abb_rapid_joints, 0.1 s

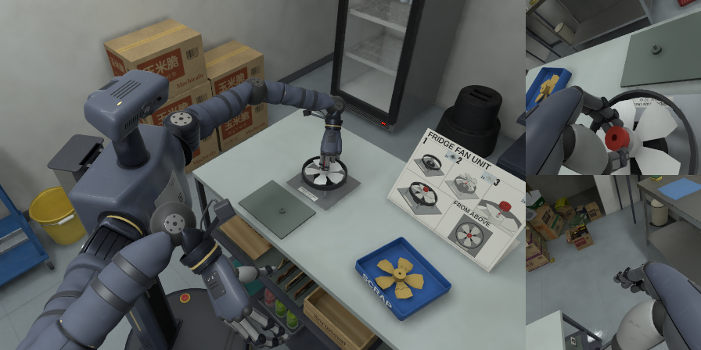R joints 149 68 -105 126 -100 97 -39, 470 -304 1320, 67 35 -66, 33 -93 -16, 96, tips 15 -12 123, 21 106 124, 4 106 125, -13 107 122, -28 104 102. L joints 82 67 -104 52 137 -84 -114, 480 521 906, 1 0 -100, -2 100 0, 24, tips 16 -27 124, 24 -66 125, 6 -66 126, -10 -43 56, -22 -42 51. Torso joints 724. Base. Camera 551 -647 1961, -19 70 -69, 97 23 -4
T_ROB_R: MoveAbsJ [148.8,68.2,-105.2,126.2,-99.8,96.6,-38.8], vmax, fine, tool0;
T_ROB_R: g_MoveTo 96.0;
T_ROB_R: Set_thumb [14.9,-12.0,123.1];
T_ROB_R: Set_index [21.1,105.6,124.2];
T_ROB_R: Set_middle [3.9,106.3,125.3];
T_ROB_R: Set_ring [-12.5,106.7,121.6];
T_ROB_R: Set_little [-28.2,104.4,102.2];
T_ROB_L: MoveAbsJ [81.5,67.0,-103.8,51.5,136.8,-83.7,-114.2], vmax, fine, tool0;
T_ROB_L: g_MoveTo 23.7;
T_ROB_L: Set_thumb [15.8,-27.2,123.9];
T_ROB_L: Set_index [24.0,-65.7,125.2];
T_ROB_L: Set_middle [6.0,-66.1,125.8];
T_ROB_L: Set_ring [-9.9,-42.8,55.5];
T_ROB_L: Set_little [-21.9,-41.8,50.6];
Set_torso [724.2];
Set_base [0.0,0.0,0.0];

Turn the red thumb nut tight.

T_ROB_R: MoveAbsJ [148.8,68.1,-105.2,126.2,-99.8,96.7,-38.7], vmax, fine, tool0;
T_ROB_L: MoveAbsJ [80.6,57.7,-103.0,39.3,130.6,-98.5,-133.5], vmax, fine, tool0;
T_ROB_L: g_MoveTo 8.9;
T_ROB_L: Set_thumb [12.8,-38.2,120.9];
T_ROB_L: Set_index [22.7,-58.6,123.3];
T_ROB_L: Set_middle [6.0,-57.1,121.8];
T_ROB_L: Set_ring [-10.1,-42.2,56.1];
T_ROB_L: Set_little [-21.2,-41.0,51.0];
